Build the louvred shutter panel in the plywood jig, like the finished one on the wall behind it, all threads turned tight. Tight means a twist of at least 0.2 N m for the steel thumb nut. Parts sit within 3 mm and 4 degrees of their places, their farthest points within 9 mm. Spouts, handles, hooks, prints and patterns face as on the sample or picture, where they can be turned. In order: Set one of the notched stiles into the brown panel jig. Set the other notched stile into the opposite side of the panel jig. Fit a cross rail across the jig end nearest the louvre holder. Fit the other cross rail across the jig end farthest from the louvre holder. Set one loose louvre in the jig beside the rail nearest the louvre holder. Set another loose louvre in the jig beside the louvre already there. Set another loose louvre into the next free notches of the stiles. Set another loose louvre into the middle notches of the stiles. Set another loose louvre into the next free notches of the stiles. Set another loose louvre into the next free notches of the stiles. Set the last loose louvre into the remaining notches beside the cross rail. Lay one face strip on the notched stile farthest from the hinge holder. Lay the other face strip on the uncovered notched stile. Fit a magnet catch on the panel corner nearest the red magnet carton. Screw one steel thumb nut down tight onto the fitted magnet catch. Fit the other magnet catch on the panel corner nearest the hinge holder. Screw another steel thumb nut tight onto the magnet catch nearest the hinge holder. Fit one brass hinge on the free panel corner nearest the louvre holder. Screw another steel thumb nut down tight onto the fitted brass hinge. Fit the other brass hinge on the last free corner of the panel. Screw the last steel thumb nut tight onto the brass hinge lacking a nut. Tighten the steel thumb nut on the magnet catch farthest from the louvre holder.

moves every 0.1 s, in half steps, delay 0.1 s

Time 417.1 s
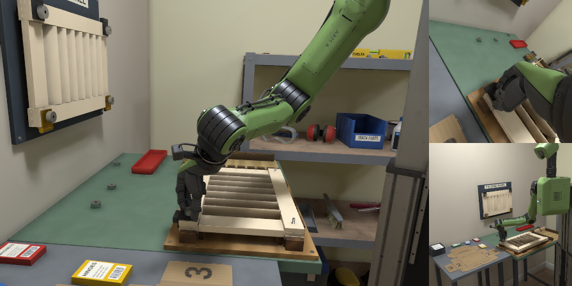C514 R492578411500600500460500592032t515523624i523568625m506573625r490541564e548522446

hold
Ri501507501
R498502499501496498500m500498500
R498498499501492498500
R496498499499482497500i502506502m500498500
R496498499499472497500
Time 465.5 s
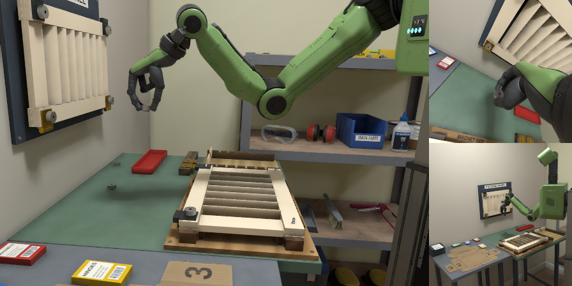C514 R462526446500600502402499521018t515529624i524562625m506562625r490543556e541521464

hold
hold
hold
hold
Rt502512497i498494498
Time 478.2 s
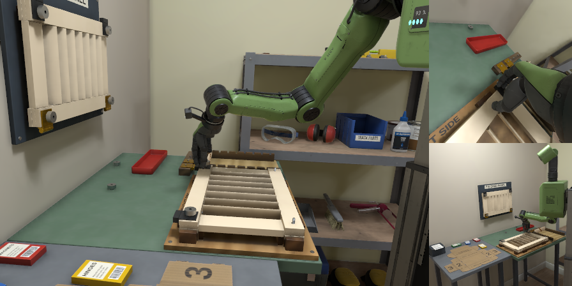C514 R495575491501600493472506596043t515520625i524574626m507582627r490540566e572528495

R499498510m499494499
R498500512502502501500m499491498
R501500511502502501500m500492498
R505500510502504501500
R508500507m500497500
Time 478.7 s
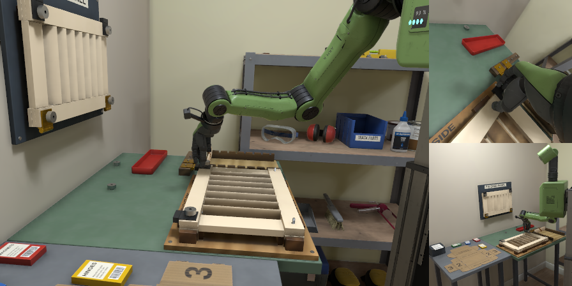C514 R495575494500600495475505597040t515520625i524574626m506576626r490540566e572527496

R510500507503502499500m500498500
R512500508503502499500
R513500506m499497499
R514500502502504501500
R514500502
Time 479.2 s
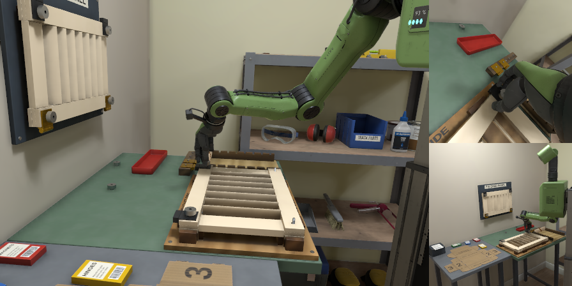C514 R497576496500600497477503597040t515520625i524574626m507575626r490540566e574527498

R515500500m499496499
R513500500501502498500
hold
Rm500497499
Ri500499500
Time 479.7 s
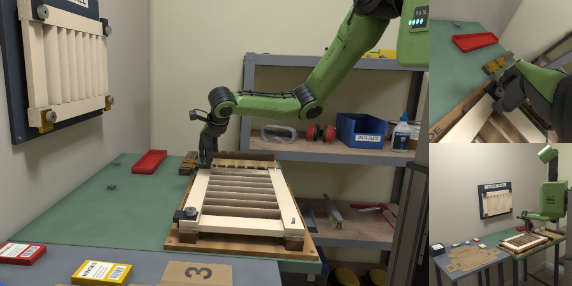C514 R500576497500600498479502598039t515520625i524574626m506573625r490540566e575527499

Ri500498499
R503498499m501497499
R513498500502502501500
R523498499
R528500497m500498500
R528500492i499496500m500501501
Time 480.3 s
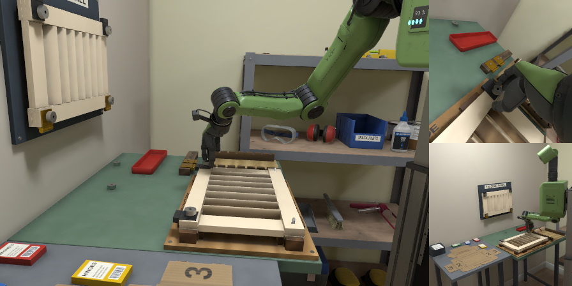C514 R503576497500600499480501598039t515520625i525577625m507571624r490540566e577527500

R523500486498500499500i499493500m500502501
R516498478i499492499m500502500
R506498475496496499500i499492499m500502500
R496498473494494498500i499492499
R485500476496494501500i500495499
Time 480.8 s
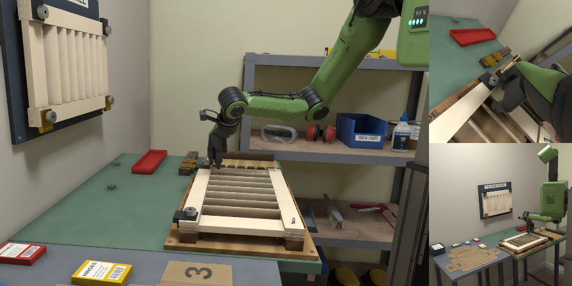C514 R507575493501600497478504598037t515520625i523571625m507573625r490540566e581528500

R478500483496496501500
R476500490496496499500i501501500
R477500495498496499500i501504501
R475500494497494501500i501506501
R470502497497494501500i501506501
